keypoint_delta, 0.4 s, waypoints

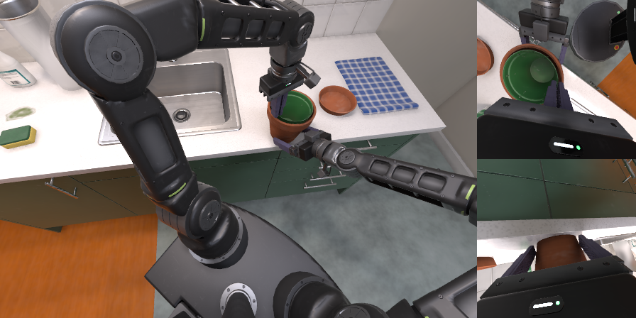R 184 632 444, -45 52 72, -85 0 -53, 103. L 118 497 435, 5 100 3, -86 6 -51, 5. Camera 1562, 0 88 48, 100 0 0

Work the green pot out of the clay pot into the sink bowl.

R501501501491500494512500509 L498495499502499501495500496
